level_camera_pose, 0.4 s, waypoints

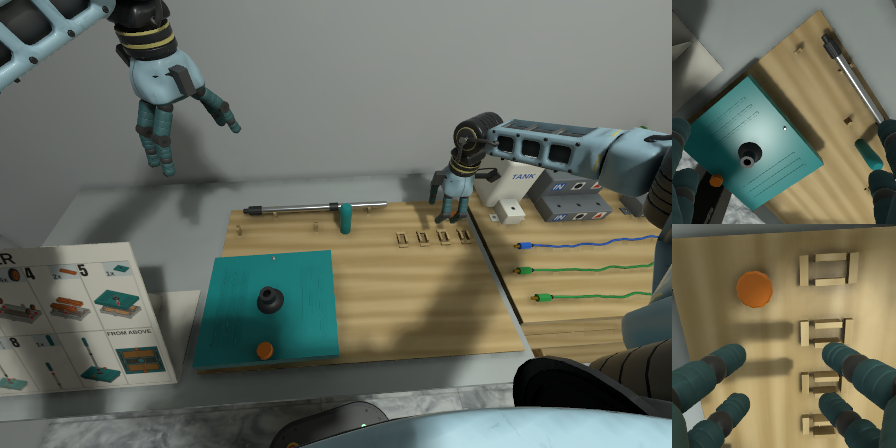R 270 540 465, -1 100 -1, 3 -1 -100, 46, tips 18 -31 131, 19 31 131, -19 31 131, -19 -31 131. L -227 278 385, 0 100 0, 57 0 82, 112, tips 19 66 131, 19 -66 131, -19 -66 131, -19 66 131. Base. Camera 618, 0 79 61, 100 0 0
R568635366499600499503499400046t500500500i500500500m500500500r500500500 L443570346500600500557500582112t500500500i500500500m500500500r500500500 B500500500

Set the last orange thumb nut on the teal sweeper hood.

R577641374500600500456500410046r500501500
